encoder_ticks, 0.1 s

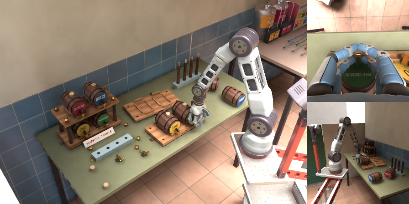R joints 37 19 139 -1 23 -72, 578 -215 71, -1 0 -100, 81 58 -1, 0, tips 19 -6 146, 18 7 146, -18 15 147, -18 -13 147. Torso joints 366. Base. Camera 925 1134 1329, -5 -78 -63, -100 6 0
2470,2262,3626,2033,2311,1233,0,19,-6,146,18,7,146,-18,15,147,-18,-13,147,366,0,0,2048

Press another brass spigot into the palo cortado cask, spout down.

2471,2263,3624,2033,2311,1233,0,19,-4,145,18,4,145,-18,9,144,-18,-6,144,366,0,0,2048
